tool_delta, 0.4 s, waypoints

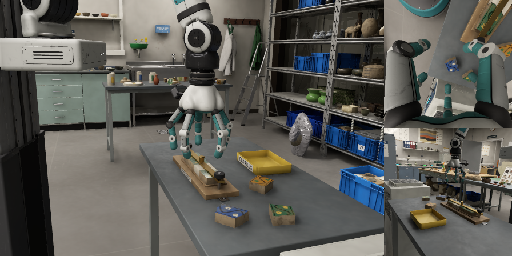R 24 231 790, 0 100 0, 97 0 -23, 105, tips 0 -66 147, 56 -18 147, 34 47 147, -34 47 147, -56 -18 147. Base. Camera 397, 0 23 97, 100 -2 0

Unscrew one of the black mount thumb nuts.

R528508509501500590469t500514500i483506500m489485500r511485500l517506500 B500500500
